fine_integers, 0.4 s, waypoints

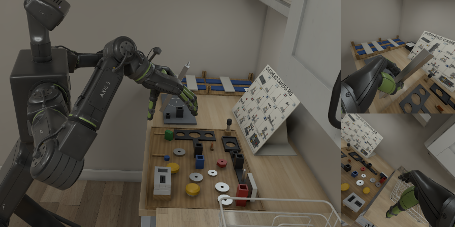R 369 -383 1252, 17 -2 -99, 98 -10 17, 96, tips 15 -12 123, 21 106 124, 4 106 125, -13 107 122, -28 104 102. L 547 147 1096, 58 -38 -72, -57 -82 -3, 14, tips 13 -30 124, 23 -59 125, 7 -59 125, -10 -43 56, -22 -42 51. Base. Camera 126 -1154 1667, 27 85 -46, 96 -27 5
36895,-38338,125168,22311,20198,1758,9600,1494,-1204,12306,2111,10565,12424,395,10633,12532,-1255,10669,12163,-2815,10436,10223,54681,14735,109618,26046,-8359,10740,1423,1347,-2972,12407,2256,-5857,12537,654,-5932,12496,-1030,-4295,5567,-2196,-4199,5101,0,0,0

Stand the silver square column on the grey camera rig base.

36894,-38356,125153,22311,20198,1765,9600,1492,-1200,12307,2113,10562,12425,393,10631,12533,-1256,10666,12164,-2816,10434,10224,57811,19862,111859,25710,-3876,15298,43,1695,-5606,11469,2101,-4439,12022,519,-4730,11891,-1043,-4322,5523,-2131,-4111,5177,0,0,0
